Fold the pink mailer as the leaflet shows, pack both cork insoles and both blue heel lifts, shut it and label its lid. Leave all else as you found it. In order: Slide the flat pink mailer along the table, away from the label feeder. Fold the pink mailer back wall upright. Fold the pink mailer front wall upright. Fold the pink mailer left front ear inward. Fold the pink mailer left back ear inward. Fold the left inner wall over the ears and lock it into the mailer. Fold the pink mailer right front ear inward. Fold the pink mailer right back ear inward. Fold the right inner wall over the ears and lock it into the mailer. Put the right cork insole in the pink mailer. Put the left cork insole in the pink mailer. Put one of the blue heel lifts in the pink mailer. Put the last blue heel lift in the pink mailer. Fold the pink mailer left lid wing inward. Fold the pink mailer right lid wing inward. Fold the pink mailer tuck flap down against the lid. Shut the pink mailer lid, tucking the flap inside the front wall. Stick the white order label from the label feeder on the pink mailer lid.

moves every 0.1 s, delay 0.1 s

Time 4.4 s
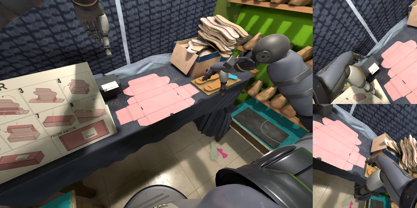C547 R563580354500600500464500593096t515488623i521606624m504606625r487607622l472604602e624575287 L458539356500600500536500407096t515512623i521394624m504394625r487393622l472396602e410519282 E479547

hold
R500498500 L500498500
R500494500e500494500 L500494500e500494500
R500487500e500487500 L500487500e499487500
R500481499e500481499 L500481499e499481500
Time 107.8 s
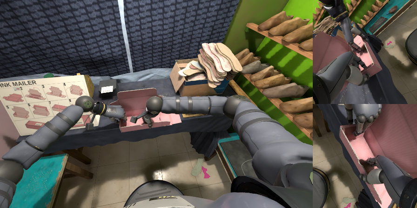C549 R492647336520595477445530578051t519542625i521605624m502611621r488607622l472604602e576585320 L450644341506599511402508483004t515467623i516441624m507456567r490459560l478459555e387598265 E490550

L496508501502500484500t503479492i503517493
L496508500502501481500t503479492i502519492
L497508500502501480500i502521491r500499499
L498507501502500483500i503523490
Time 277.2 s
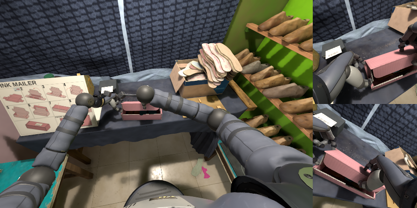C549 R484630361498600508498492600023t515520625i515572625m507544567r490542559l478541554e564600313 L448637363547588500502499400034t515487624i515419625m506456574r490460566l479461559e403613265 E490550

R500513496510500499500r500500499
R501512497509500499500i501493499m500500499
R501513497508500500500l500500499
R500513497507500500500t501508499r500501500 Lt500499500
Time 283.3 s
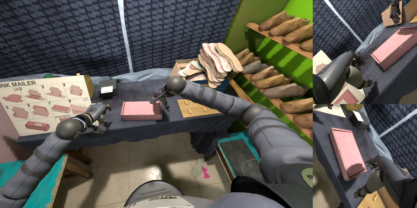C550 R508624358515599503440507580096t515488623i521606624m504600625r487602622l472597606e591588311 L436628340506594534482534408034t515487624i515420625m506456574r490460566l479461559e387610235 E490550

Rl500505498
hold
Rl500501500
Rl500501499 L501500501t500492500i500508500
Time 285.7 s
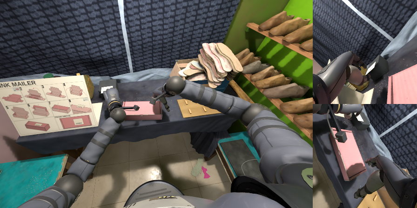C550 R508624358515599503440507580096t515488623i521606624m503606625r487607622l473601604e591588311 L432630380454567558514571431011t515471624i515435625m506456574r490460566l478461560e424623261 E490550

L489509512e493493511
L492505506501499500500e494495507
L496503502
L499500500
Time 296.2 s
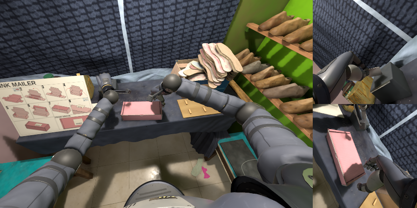C550 R505625362515599503440507580056t515513625i520583625m504584625r487585622l472587610e587588313 L420617400452565559515572432000t515459625i516447626m506456567r490459560l479460554e421611278 E490550

R500500501500499500500 L508490494
R500500502499497499500 L518497488501500500500
R500499503499494499500 L532501480502500500500
R500498503499492499500 L542501474503500501500i501504498
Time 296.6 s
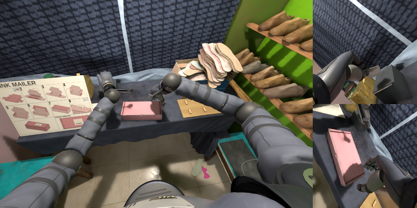C550 R504625363516599502436508577060t515509625i521584625m504585625r487585622l472587610e587587313 L427615395452564560515573433000t515459624i516447626m506456567r490459560l479460555e423614276 E490550

R501498504498489498500 L547501471504500501500t501495498
R501499506498487498500 L545501471503499501500t501494498i501505498r500500499e518514487
R500499507498485498500 L536501477502499501500l500500499
R499499507498484497500 L526501484502500500500m500500499
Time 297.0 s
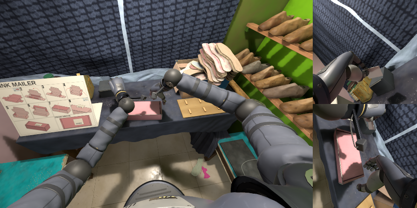C550 R505624365518598503425512566060t515509625i521584625m504585625r487585622l472587610e586586314 L444615385451561562514576437000t516458624i517446626m506456567r490459560l479460555e429619271 E490550

R498498508498484497500 L521502488502501500500l500499499
R498499508498484497500e494490507 L522505487502502501500
R499498508498483497500 L532509482503503501500
R499499507498484497500 L543512475505504501500
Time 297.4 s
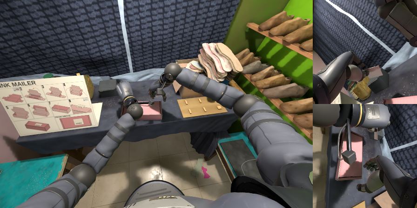C550 R504623369522597505411518542060t515509625i521584625m504585625r487585622l472587610e584581318 L457617377452558566512579439000t516458624i517446626m506456566r490459559l478459553e435623266 E490550

R498499507499485497500 L552514470506505501500
R498499506500486497500 L555515468507505501500e519508485
R498499505500488497500 L553515470506505501500e519506488
R499499504499490498500 L547513473506504501500e515503494
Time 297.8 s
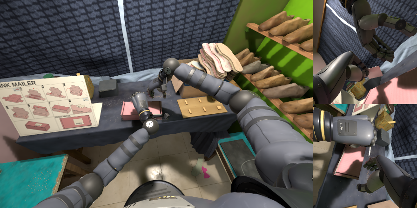C550 R503623371525596508405523523060t515509625i521584625m504585625r487585622l472587610e579579320 L479623364456550574506584447000t516458624i517446626m506456566r490459559l478459553e443627259 E490550

R499499504499493499500 L536510479504503500500e508499503
R499499503500496499500 L524507486503502500500e502497507
R499500501 L512503494e500498506
hold
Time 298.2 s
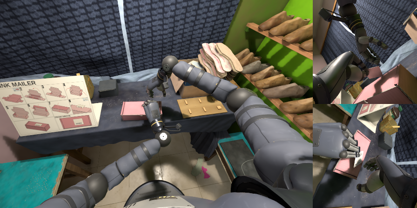C550 R503623373526596510404525515060t515509625i521584625m504585625r487585622l472587610e577578321 L491625358458546578504587451000t516458624i517446626m506456566r490459559l478459553e445626260 E490550

R500500499500500500500 L500500500
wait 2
R500500500
hold
R500499501
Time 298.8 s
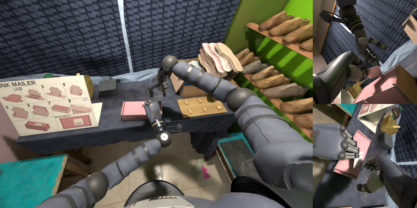C550 R503623372526596510404525515060t515509625i521584625m504585625r487585622l472587610e578578321 L491625358458547578504587451000t516458624i517446626m506456566r490459559l478459553e445626261 E490550

hold
hold
hold
R502500502497502501500t500491500i500509500m500509500r500508500l500507498 L500499499501500500500
R504501504494504503500t500486500i500515500m500514500r500513500l500512496 L500498498503500500500
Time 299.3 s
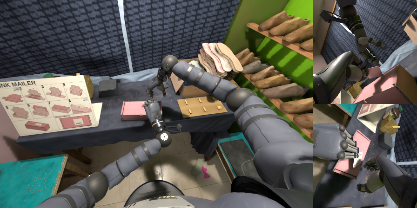C550 R503623373526596509404525516060t515509625i521584625m504585625r487586622l472587609e577578321 L491625358458546578504587451000t516458624i517446626m506456566r490459559l478459553e445626261 E490550

R507502506490507506500 L500497498506500501500
R509504507486509507500 L500496497507501501500
R510505508484511509500 L500494497508501501500
R509506508483512510500 L500494497508500501500
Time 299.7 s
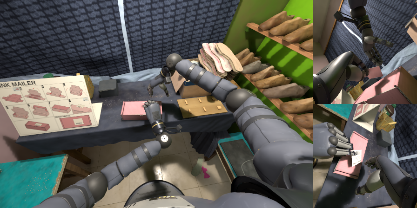C550 R506624374519598494404520521087t515496625i521598626m504598625r487598622l472597606e577579321 L491624357459540582503590457000t516458624i517446626m506456566r490459559l478459553e444626261 E490550

R508507506484511510500 L500496498506499501500
R506507503485509509500 L500498499504500500500
R503507500487507509500
R501507497489507508500 L499499500501500500500
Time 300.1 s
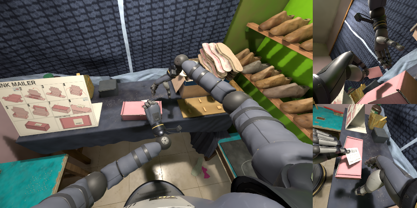C550 R508627376500594466407512533088t515495625i521598626m504598625r487598622l472598606e574582320 L491622356458532585503594466000t516458624i517446626m506456566r490459559l478459553e444626262 E490550

R499507494492506506500
R499506494494504505500
R499507493
R498508493
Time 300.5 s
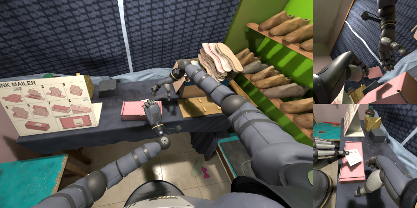C550 R508629373488589456408507539088t515495625i521598626m504598625r487598622l472598606e575586318 L491622356458532585503594466000t516458624i517446626m506456566r490459559l478459553e444626262 E490550

R498507494500500500500
R499506495
R500503497
hold
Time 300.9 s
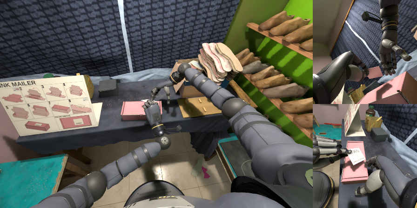C550 R507632371488589456408507539088t515495625i521598626m504598625r487598622l472598606e576588317 L491622356458532585503594466000t516458624i517446626m506456566r490459559l478459553e444626262 E490550

hold
R499500498
R499500496
R499500495
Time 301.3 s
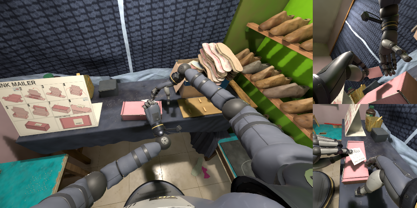C550 R507632370488589456408507539088t515495625i521598626m504598625r487598622l472598606e576588317 L491622356458532585503594466000t516458624i517446626m506456566r490459559l478459553e444626262 E490550

R498500495
R495500497
R493500499
R490499500
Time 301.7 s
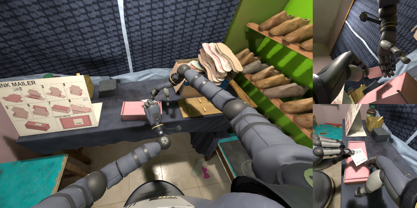C550 R505632369488589456408507539088t515495625i521598626m504598625r487598622l472598606e576589316 L491622356458532585503594466000t516458624i517446626m506456566r490459559l478459553e444626262 E490550

R488499500
R489500500
R490500499
R490499499
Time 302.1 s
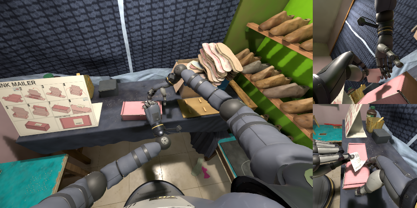C550 R501632369488589456408507539088t515495625i521598626m504598625r487598622l472598606e574589317 L491622356458532585503594466000t516458624i516446626m506456566r490459559l478459553e444626262 E490550

R491498498
R491498498e497497502
R491498497
R491498497
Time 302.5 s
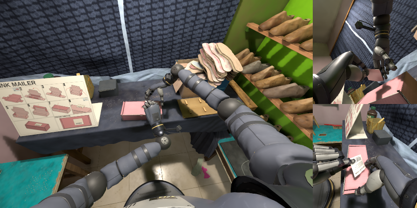C550 R497632368488589456408507539088t515495625i521598626m504598625r487598622l472598606e572588318 L491622356458532585503594466000t516458624i516446626m506456566r490459559l478459553e444626262 E490550

R491498496
R491497495
R491496495
R492496495
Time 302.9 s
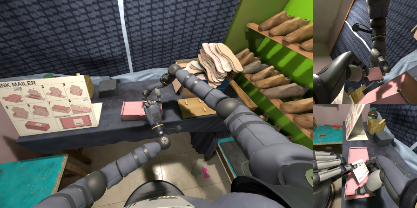C550 R493630366488589456408507539088t515495625i521598626m504598625r487598622l472598606e571588318 L491622356458532585503594466000t516458624i516446626m506456566r490459559l478459553e444626262 E490550

R494497496
R496499498
hold
R500500500
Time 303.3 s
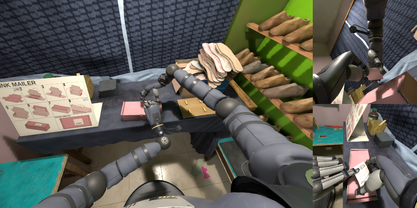C550 R491630365488589456408507539088t515495625i521598626m504598625r487598622l472598606e570589318 L491622356458532585503594466000t516458624i516446626m506456566r490459559l478459553e444626262 E490550

hold
R501499500t500495499i501505500m500505500r500506500l500505498
R502496502t500492498i501507499m500508500r500508500l500507496
R504492505r500507500 L500500499
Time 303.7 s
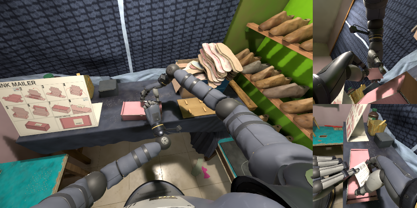C550 R491630365488589456408507539093t515493624i521602625m504601625r487601622l472600605e570589318 L491622356458532585503594466000t516458624i516446626m506456566r490459559l478459553e444626262 E490550

R505488508t500496499 L499500496
R504487510500501500500 L497499492
R497487512501503500500 L496498487
R489489514502507500500 L494499484
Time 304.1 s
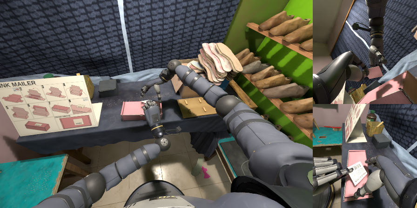C550 R492624370487589457409507541096t515487623i521606624m504606625r487606622l472605602e569585320 L490621353458532585503594466000t516458624i516446626m506456566r490459559l478459553e442627260 E490550

R485493515503511499500 L489500482
R486495514504514499500 L483500481499499500500
R492498506505515499500 L477500478498499500500
R498502499505517498500e521503494 L471499475498499500500
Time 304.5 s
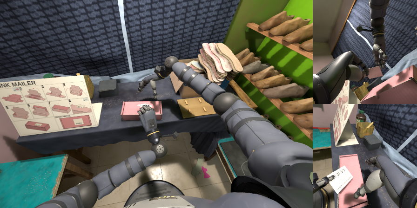C550 R487622375482591463417506555096t515487623i521606624m504606625r487606622l472605602e567584321 L485621346458533585503594465000t516458624i516446626m506456566r490459559l478459553e437628255 E490550

R501504493505519498500 L467500474498499500500
R501504491505521498500 L466500475498498500500
R500506488504523497500 L467500478498498500500e470497481
R499507488504525496500 L471500481498498500500e472495484
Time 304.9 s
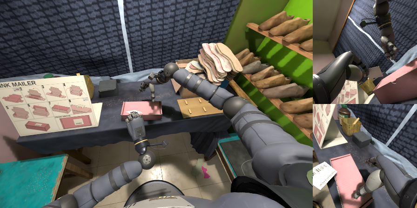C550 R487624372476595478440503580096t515487623i521606624m504606625r487606622l472605602e578587317 L469621334456536582504592462000t516458624i516446626m506456566r490459559l478459553e420628243 E490550

R499509487503525496500 L478500486
R499508487503524496500 L486500491499499500500
R499508488503523496500 L493500495
R498507489502522496500
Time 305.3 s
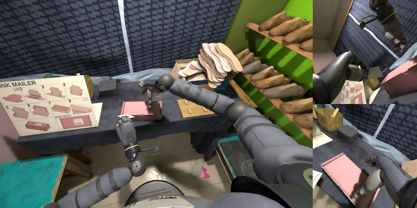C550 R486628367476597492472501596096t515487623i521606624m504606625r487606622l472605602e579591315 L462621330456538581504592460000t516458624i516446626m506456566r490459559l478459553e414627239 E490550

R499506490501519497500
R499505492501515497500
R499504494501511498500
R499503496501507498500
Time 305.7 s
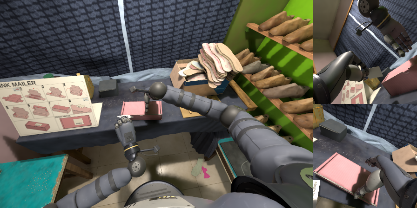C550 R486630364479598499496500600096t515487623i521606624m504606625r487606622l472605602e574595314 L462622330455538581504592460000t516458624i516446626m506456566r490459559l478459553e414627239 E490550

R500501498500503499500
Lt502495499i501506498
hold
hold
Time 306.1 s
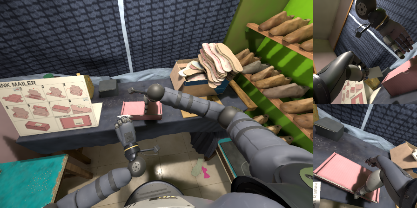C550 R486630363479598499498500600096t515487623i521606624m504606625r487606622l472605602e573595313 L462622330455537581504592460000t516458624i517446626m506456566r490459559l478459553e414627239 E490550

Rt500499500i500502499
Rt500494497i500508496m500505497r500502499
Rt500485492i500516491m500513492r500509495l499504497
Rt501480487i500522485m500516489r500513492l499510493
Rt500482487i500520485m500516489r500521485l498517485
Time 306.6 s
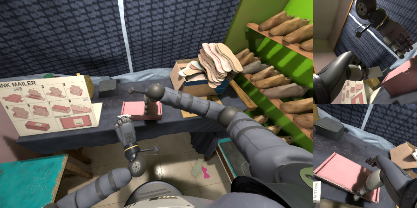C550 R486630363479598499498500600096t515478618i521613621m504614621r487611619l472606601e573595313 L462622330455537581504592460000t516458624i517446626m506456566r490459559l478459553e414627239 E490550

Ri500512488m501511491r500515488
Rm501509493
Rt499499498r500504496
Rt498500499l499504496
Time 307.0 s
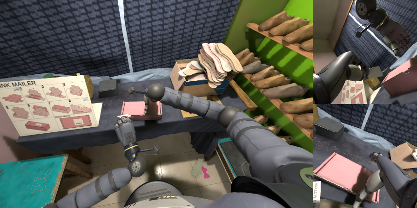C550 R486630363479598499498500600096t515464608i521629607m504628610r487628607l471619590e573595314 L462622330455537581504592460000t516458624i517446626m506456566r490459559l478459553e414627239 E490550

R500503499t500507505i500491507m500490508r500491507l501496504
R500508499t501510508i500494505m500495504r500495505l500501500
R500515500t501508506i500496503m500497501r500495504l500499501
R501521500t501499499i500499501m500497502r500498502l500498502
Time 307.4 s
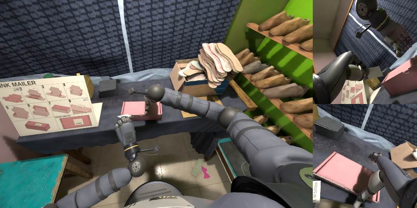C550 R486632363479598499498500600096t515471613i521624612m504624613r487624610l471618591e573597313 L462622330455537581504592460000t516458624i517446626m506456566r490459559l478459553e414627239 E490550

R501522500t501500500i500497503m500496504r500495504
R501517500500501500500m500496503e500504497
R500511500t500502502i500496504m500496504
Rt499502501i500496503
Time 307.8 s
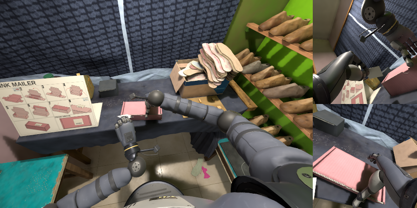C550 R486641363480598499499500600096t516472613i521621614m504621616r487620614l471616593e573599311 L462622330455538581504592460000t516458624i517446626m506456566r490459559l478459553e414627239 E490550

Rt499502501
Rt499504502i500497501m500498500
Rt500513506i500491504m500495501
Rt500504504i500491506m500491506r500491506l501492506
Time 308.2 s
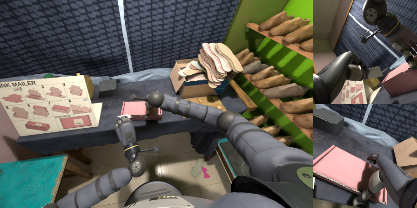C550 R486641363480598499499500600096t515475615i521617617m504618618r487619614l471616593e573599311 L462622330455537581504592460000t516458624i517446626m506456566r490459559l478459553e414627239 E490550

R500500500t500509506i500490506m500489507r500487507l501489509
Rt500506504i500491505m500490505r500487506l500489508
Rt500507503i500495502m500494502r500494503l500495503
Rt500507503i500497502m500496501r500496501l500497502
